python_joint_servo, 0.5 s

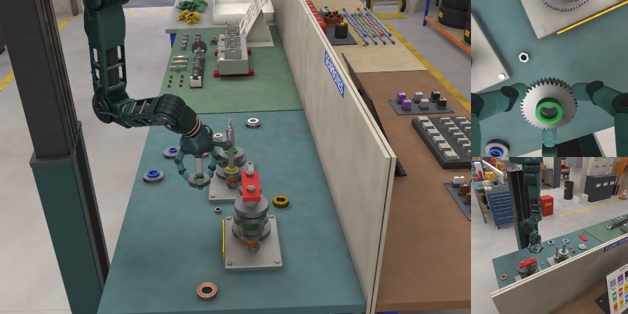R joints 51 -16 126 39 -99 111, 264 -120 150, -1 -1 -100, -88 -48 1, 56, tips 0 -36 152, 31 18 152, -32 18 152. Torso joints 828. Base. Camera 201 -1336 914, 12 86 -50, 99 -16 -4
arm.servo_j([0.882, -0.281, 2.202, 0.680, -1.728, 1.934])
arm.gripper.move(0.056)
arm.move_thumb(0.000, -0.036, 0.152)
arm.move_index(0.031, 0.018, 0.152)
arm.move_middle(-0.032, 0.018, 0.152)
torso.move(0.828)
base.move(0.000, 0.000, 0.000)

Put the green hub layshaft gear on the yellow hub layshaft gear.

arm.servo_j([0.369, -0.112, 2.412, 0.575, -1.821, 2.452])
arm.gripper.move(0.041)
arm.move_thumb(0.000, -0.026, 0.149)
arm.move_index(0.019, 0.011, 0.148)
arm.move_middle(-0.018, 0.011, 0.147)
